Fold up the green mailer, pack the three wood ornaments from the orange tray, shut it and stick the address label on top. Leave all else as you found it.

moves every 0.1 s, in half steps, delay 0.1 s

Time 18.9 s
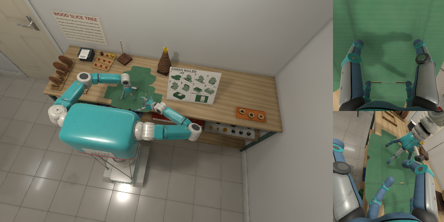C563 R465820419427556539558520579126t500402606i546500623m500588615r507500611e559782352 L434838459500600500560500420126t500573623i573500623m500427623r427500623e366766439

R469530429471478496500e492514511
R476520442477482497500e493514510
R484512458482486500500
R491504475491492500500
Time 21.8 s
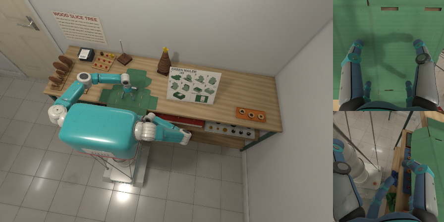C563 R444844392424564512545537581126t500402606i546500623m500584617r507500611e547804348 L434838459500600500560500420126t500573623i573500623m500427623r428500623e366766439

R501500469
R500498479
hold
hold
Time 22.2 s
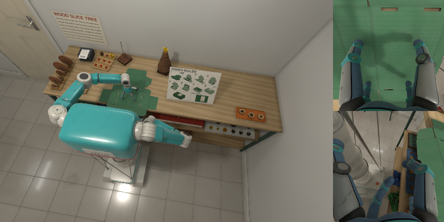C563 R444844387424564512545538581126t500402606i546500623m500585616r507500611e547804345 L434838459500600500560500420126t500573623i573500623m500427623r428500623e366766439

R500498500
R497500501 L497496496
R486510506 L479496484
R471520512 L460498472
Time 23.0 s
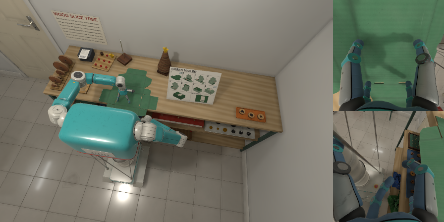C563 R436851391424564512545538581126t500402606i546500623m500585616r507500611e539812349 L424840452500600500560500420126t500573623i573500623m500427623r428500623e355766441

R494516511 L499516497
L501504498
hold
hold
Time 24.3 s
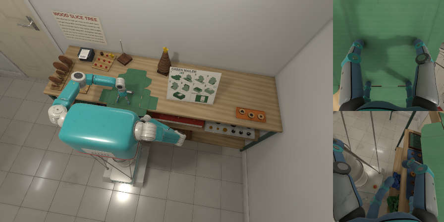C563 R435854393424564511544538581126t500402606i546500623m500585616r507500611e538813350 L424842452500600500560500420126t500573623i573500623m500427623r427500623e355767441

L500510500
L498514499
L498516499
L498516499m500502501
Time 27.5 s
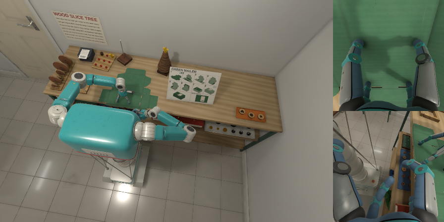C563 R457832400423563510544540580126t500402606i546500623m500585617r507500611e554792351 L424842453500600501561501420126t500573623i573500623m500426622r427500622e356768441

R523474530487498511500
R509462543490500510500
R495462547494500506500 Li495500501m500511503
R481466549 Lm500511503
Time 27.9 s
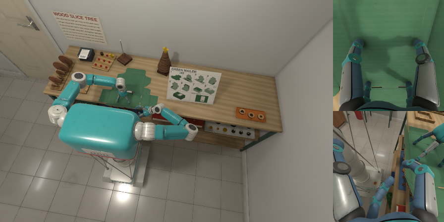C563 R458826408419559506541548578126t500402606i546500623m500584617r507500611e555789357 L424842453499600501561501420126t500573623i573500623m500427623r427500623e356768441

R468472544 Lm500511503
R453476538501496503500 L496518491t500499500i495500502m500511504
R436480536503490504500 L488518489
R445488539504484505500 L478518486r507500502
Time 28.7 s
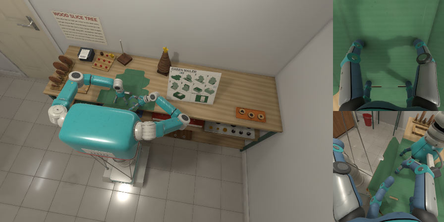C563 R449823426415552492521547586126t500402606i546500623m500585616r507500611e543796377 L417842450499600501559502419126t500573623i572500623m500428624r428500623e349767441

R568524554505476512500 L439518479
R562524558505474512500 L431518477i496500502
R552526559504476514500 L425518474m500508503
R535520546502482510500 L438518476
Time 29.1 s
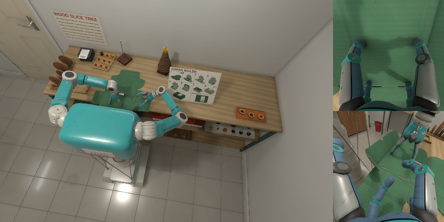C563 R464829440413543476498545589126t500402606i546500623m500585616r507500611e537798384 L403842445499600501559501419126t500573623i572500624m500429624r428500623e337765441

R516508522 L463518485
hold
R498500499 Li497500501m500507502r504500502
Lt500498501
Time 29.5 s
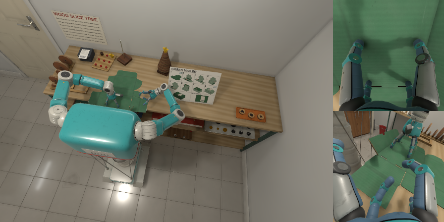C563 R465830441413542474496545589126t500402606i546500623m500585616r507500611e535797387 L401842444499600501559501419126t500573623i572500623m500429624r428500623e334765440

R498498499500500500500
R498498499 Lm500506502
R493504501 L490516493506498497500r503500502
R487510502502498501500 L489514492514498494500
R483512502 L490512490519500494500m500505502
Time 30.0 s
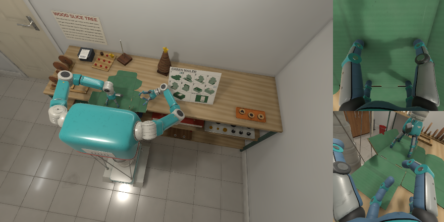C563 R464831441413542474495544589126t500402606i546500623m500585616r507500611e533798387 L401842444500600505559504420126t500573623i572500624m500429624r428500624e333764440

R480512503503498499500 L490514490521500495500r502500501
R478510504503496499500 L491514491519500494500t500498500i498500501m500504501
R475506505 L490516493514500494500
R463502505502496501500 Lm500503501r501500500
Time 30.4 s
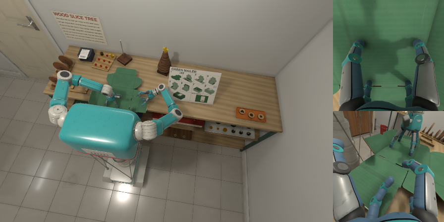C563 R458834442414542473493543590126t500402606i546500623m500585616r507500611e530800389 L401841444501598518559514421126t500572623i572500624m500429624r429500624e332764440

R451502508504494502500
R445502509504494500500 Lm500502501r500500499
R443502508504496500500
R442500508504496502500 Lm500502501
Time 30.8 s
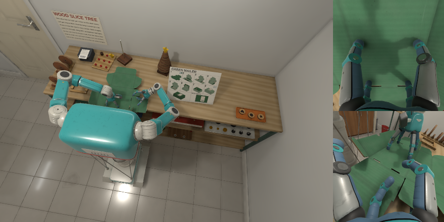C563 R448835444414542471489541591126t500402606i546500623m500586616r507500611e523801394 L401841443501598518559514421126t500572623i572500624m500429624r428500623e332764440

R446498508506492501500 Lt500499501i498500500m500502501
R470492505518482505500e479492523 L492518498499500497500m500501500
R498486499529474509500e493488517 L492518498496500498500r500500501
R514494491538470513500e500496504 L493522501484500501500
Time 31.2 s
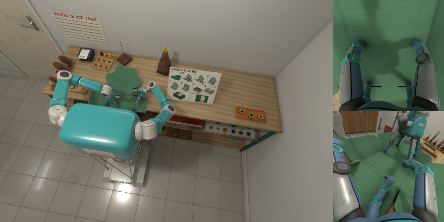C563 R442834444416543466477529593126t500402606i546500623m500586616r507500611e518800398 L401841443501599517560513421126t500572623i572500623m500428623r428500623e332764440

R515504485546470515500 L494524503474500502500r499500500
R505506473550480517500 L495524502476500503500m500502501
R494504460549494519500m500497502 L494524499483500502500
R484506453542508515500m500495503 L494522499490500502500m500501501r498500499
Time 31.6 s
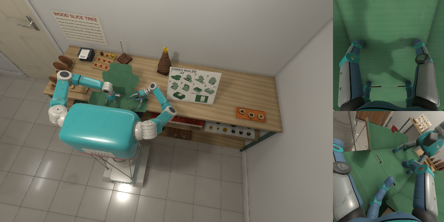C563 R444837439415544470464496593126t500402606i546500623m500588614r507500611e522804391 L401842444500600503559502420126t500572623i573500623m500428623r428500623e332765440

R480504457535516512500m500494504
R484500471520512509500m500493504 Lt500499500i498500502m500501501
Rm500493504 Li500500501
R497496496504498500500
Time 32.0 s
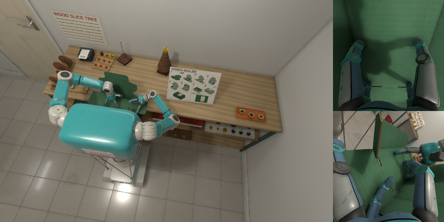C563 R442838434411542484474481595126t500402606i546500623m500586616r507500611e527810381 L401842444499600502559502419126t500574623i572500624m500429624r426500622e333765440

Lm500499500r501500501
hold
R496496495502500501500 Lr502500501
R484500487504514502500 Lt500497501m500498500
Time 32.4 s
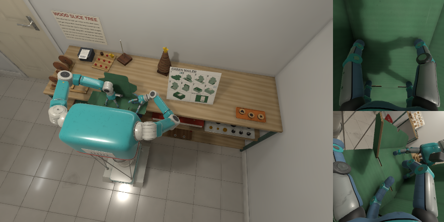C563 R441838434410542486476480595126t500402606i546500623m500585616r507500611e527810381 L401842444499600502559502419126t500574623i572500624m500429624r426500623e333765440

R473502479508530502500 Li501500500
R469504477509536500500 L494516499496498498500m500498499
R467506480509538500500 Li501500499r503500501
R467506489509538500500 Lm500498498
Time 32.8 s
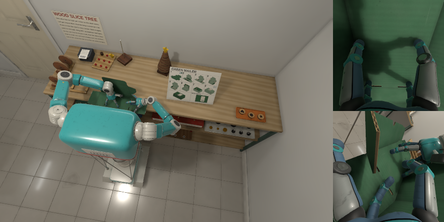C563 R436839432410541511500475597126t500402606i546500623m500586615r507500610e529814369 L401842444499600501558502419126t500573623i572500624m500428624r426500623e333765440

R466506491507536499500 Lt500497502
R472506492504524500500r497500501 Lm500498499r504500502
R480502491499514502500r495500503 Li502500499
R484494492489506503500r492500504
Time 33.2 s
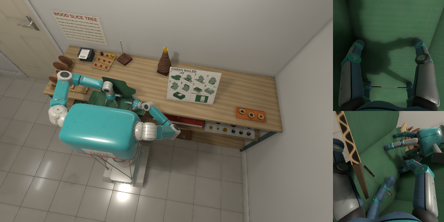C563 R432838432414541530521474594126t500402606i546500623m500586615r508500610e528818363 L401843444500600501558501418126t500573623i572500623m500427623r425500622e333765440

R488486489478502507500r491500505 Lr505500502
R490476490469500511500r491500505
R490470493467498512500r498500502 Lm500498500r506500502
R493478496478498507500r504500498
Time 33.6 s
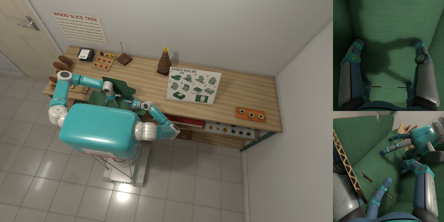C563 R431835431411541523522493597126t500402605i546500623m500588614r500500614e527817366 L401843444499600501558501418126t500573623i573500623m500427623r426500623e333765440

Rm500492505r506500497
Rr505500497 Lr506500503
Rm500491505
Rt500502502r495500505 Lt500497501
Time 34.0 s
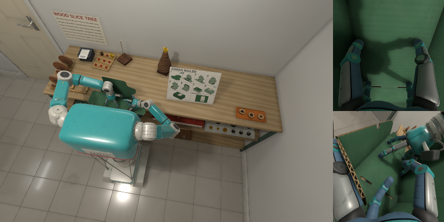C563 R431834431411540522522496598126t500402605i546500623m500588614r506500611e527817366 L401842444499600501558501419126t500573623i573500623m500427623r426500623e333765440

Rt500508508r488500507 Li501500500
Rr490500506 Lr507500502
Rt500507506r489500505
Rt500506504m500491505r489500504 Lm500499499
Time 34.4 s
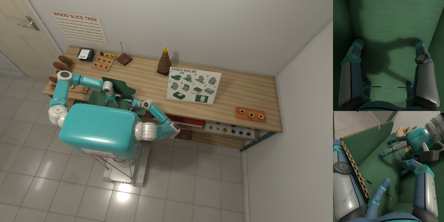C563 R431834431411541520521497598126t500404609i546500623m500588614r493500619e527817366 L401842443499600501558501418126t500573623i573500623m500427623r426500623e333765440

Rt500505504r489500504 Lt500497500i501500500
R492496498500502500500t501504503m500490506r489500503
Rt501503502r489500502 Lt500496501r508500503
Rt501503503r489500502
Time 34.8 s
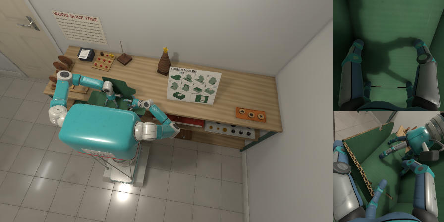C563 R431834431411541520521497598126t500405609i546500623m500588614r482500622e527817367 L401843444499600501558501419126t500573622i573500623m500427623r426500622e333765440

hold
hold
Lr509500504
hold
Rt500520513r491500500 Lm500500501
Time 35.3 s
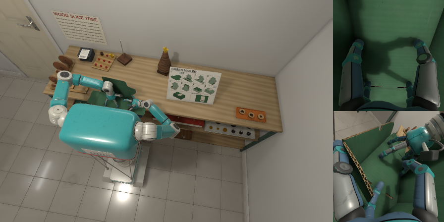C563 R431834431411541521521497598126t500404608i546500623m500587614r475500623e527817366 L401843444499600501558501419126t500572623i573500623m500427623r426500623e333765440

Rt500529516r489500501 Lt500497502r510500504
Rt500525514m500489506r488500501
Rt501516508m500485508r486500501 Lr510500503
Rt501506503m500483509r485500502
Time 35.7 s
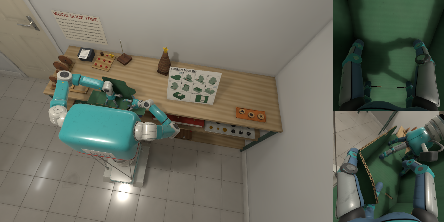C563 R431833430411540520521498598126t500423621i546500623m500587614r472500623e528817367 L401842444500600501558501418126t500572624i573500623m500427623r426500623e332765440

Rt501503501r484500502 Lm500501500r510500503
Rt502502501r484500502 Lr510500503
hold
hold
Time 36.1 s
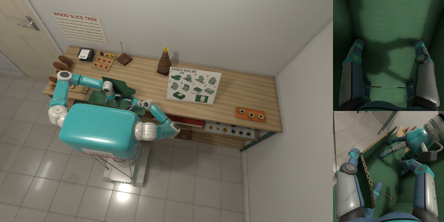C563 R431833431411541521522498598126t500421620i546500623m500586615r470500624e528817367 L401842444500600500558501419126t500572624i573500623m500426623r427500623e332765440

Lt500498500
hold
Lm500502500
Li502500499r511500504
L497516501t500499501m500502501
R494504503503498499500 L498516504498494499500i501500499
R494508508 L498516508500490500500
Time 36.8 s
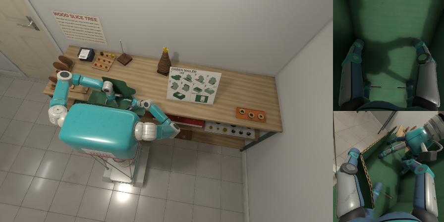C563 R431833431411541521522498598126t500421620i546500623m500586615r470500624e527817367 L401843444499600500558501419126t500572623i573500623m500427622r427500623e333765440

R494510511501496498500 L497516510500490500500
R493512512r489500500 L498516512498490499500m500502501
R491514513501498498500 L500516513499490497500
R492516511501498498500 L500516513499490497500
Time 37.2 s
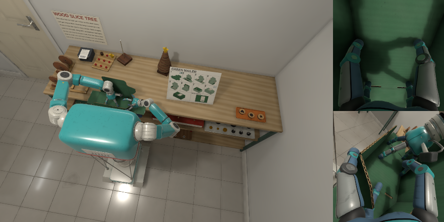C563 R431834433411541519520498598126t500420619i546500623m500585616r472500624e527816369 L401843445499600500562501421126t500573623i572500623m500427623r427500623e333765440

R494516508501498498500r486500501 Lt500498501
Rr484500502 L499516511
R494514503 Li503500499m500503501
hold
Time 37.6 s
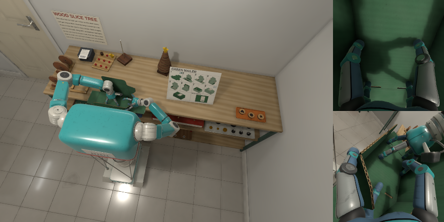C563 R431834433411542519520498598126t500420619i546500623m500585616r472500623e526816370 L401842445500600500563500422126t500573623i571500623m500427623r427500623e333765440

Lt500498500
R494518503 Li504500499r511500504
R494522503 Lm500504502
Lr512500504
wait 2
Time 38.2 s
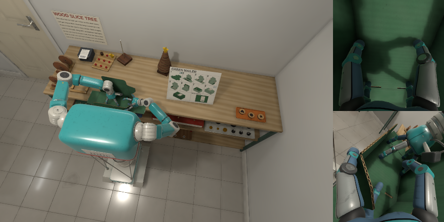C563 R431834434411542519520497598126t500420619i546500623m500585616r473500623e526816370 L401842445500600500563501422126t500572623i571500624m500427623r427500623e333765440

L494480503500500500500t500499501i505500498
L486444497500504500500
L481420492497506496500t500501500m500501500r502500500
L475416487498504492500i501500500m500498500r493500498
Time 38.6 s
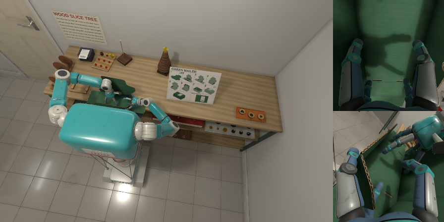C563 R430834434411542519520497598126t500420619i546500623m500584616r474500623e526816370 L398833444500600500561500420126t500571624i575500622m500430624r437500626e329759440

L458426485493490478500i498500501m500497499r491500497
L441438487487478464500i497500501r493500498
L430450488484470458500
L426462490480468456500r498500499e371484411
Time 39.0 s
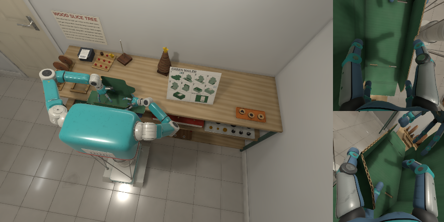C563 R430834434411542519520497598126t500420619i546500623m500584616r474500623e526816370 L387819441524597495568479430126t500572623i573500623m500427623r428500624e305753430

L425480496474468455500e384488402
L422496506472468454500
L421510512470468455500
L421514517467470455500
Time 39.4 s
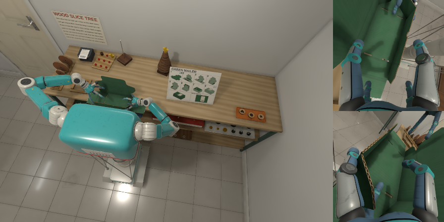C563 R430834434411542519520497598126t500420619i546500623m500584616r474500623e526816370 L369817442561578486568439459126t500573623i573500623m500427623r428500623e283752409

L424516516467470455500
L429514514470472459500
L457508509482482475500
L486502504494494490500
